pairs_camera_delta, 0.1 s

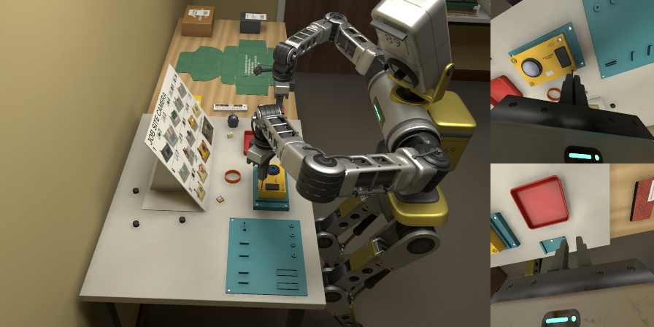R 118 -196 1454, -4 75 66, 2 -66 75, 16. L 51 34 1206, -4 74 67, -58 53 -62, 2. Base. Camera 942, 4 -74 -67

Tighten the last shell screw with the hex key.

R: position x=+0 y=+0 z=+0 | L: position x=+1 y=-5 z=-5 rotation rx=+1.1 ry=-18.2 rz=-16.6 grip=-2 | base forward=+0 left=+0 turn_left=+0.0
